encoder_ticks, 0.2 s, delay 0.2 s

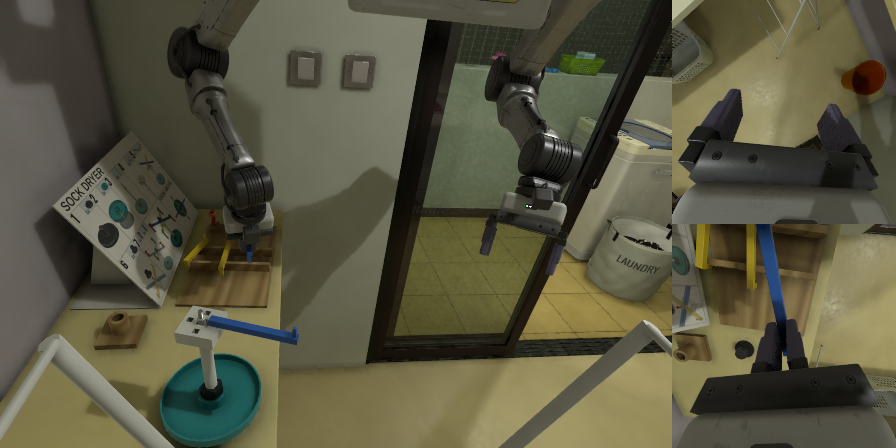R joints -19 44 -40 105 23 -80 12, 122 -325 146, -27 -18 -95, -53 85 -1, 10. L joints -46 -6 0 131 7 -56 146, 196 198 274, 48 -12 -87, -42 -90 -11, 94. Torso joints 758. Base. Camera 777 -31 645, -84 -13 -53, -20 98 8
1832,2549,1591,3241,2312,1137,2186,10,1520,1984,2051,3538,2124,1409,3710,94,758,0,0,2048

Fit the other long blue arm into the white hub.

1954,2570,1544,3290,2327,1038,2032,0,1520,1984,2051,3538,2124,1409,3710,94,758,0,0,2048
